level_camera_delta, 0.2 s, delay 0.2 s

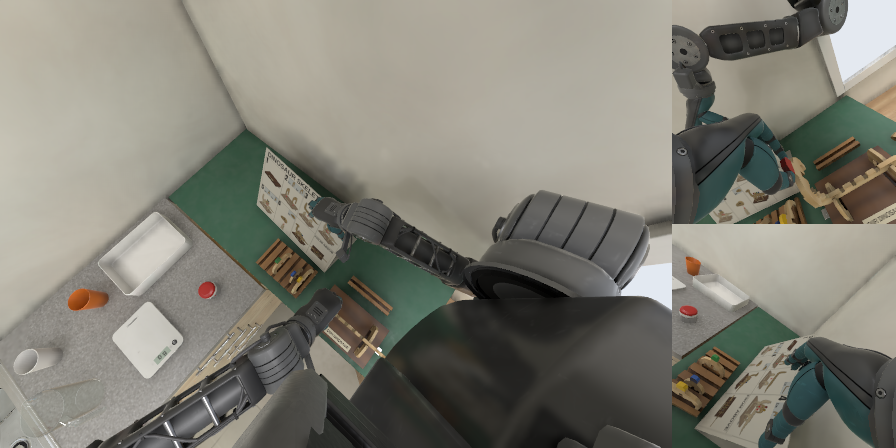R -24 640 206, 0 100 0, -77 0 64, 96, tips 15 -12 123, 21 106 124, 4 106 125, -13 107 122. L -20 640 -16, 0 100 1, -63 1 -78, 7, tips 15 -32 124, 15 -65 125, 7 -44 65, -10 -42 57. Base. Camera 977, 0 95 31, 100 0 0

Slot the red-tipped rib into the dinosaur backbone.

R500500500 L526587473500500499493t500495499i501506498m500500501r500500500 B500500500
